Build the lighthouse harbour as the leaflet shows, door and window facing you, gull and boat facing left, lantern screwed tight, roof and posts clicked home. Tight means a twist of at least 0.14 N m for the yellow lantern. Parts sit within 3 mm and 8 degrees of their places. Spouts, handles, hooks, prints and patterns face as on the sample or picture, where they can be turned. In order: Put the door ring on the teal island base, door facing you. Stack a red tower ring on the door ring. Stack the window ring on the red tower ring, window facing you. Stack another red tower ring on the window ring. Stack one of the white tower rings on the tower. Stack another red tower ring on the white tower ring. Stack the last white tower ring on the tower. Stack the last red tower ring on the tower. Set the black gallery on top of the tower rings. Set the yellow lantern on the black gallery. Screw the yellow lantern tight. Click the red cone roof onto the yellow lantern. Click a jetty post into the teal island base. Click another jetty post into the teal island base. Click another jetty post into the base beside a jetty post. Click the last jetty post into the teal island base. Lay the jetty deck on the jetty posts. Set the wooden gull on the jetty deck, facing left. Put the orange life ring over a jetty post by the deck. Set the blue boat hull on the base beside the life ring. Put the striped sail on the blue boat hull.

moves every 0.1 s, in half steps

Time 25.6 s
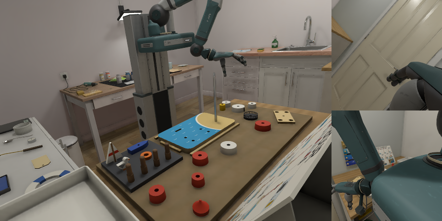C520 R590553534547588490584452474096t515488623i521606624m504606625e570437535

hold
Rm500498500
Ri498500500m500481499
Ri496500500m500456485
Ri495500500m501445462
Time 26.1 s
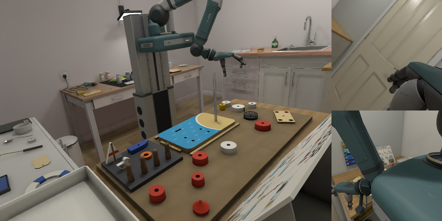C520 R590553534547588490584452474085t515488623i518605624m504571617e570437535

Rm502460457
Ri498500500m502483470
hold
Rm500499493
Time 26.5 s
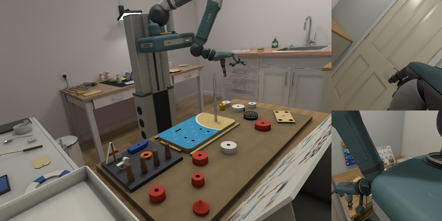C520 R590553534547588490584452474072t515488623i516605624m506544579e570437535

Rm500500495
B500500498
B500500494
B500500489
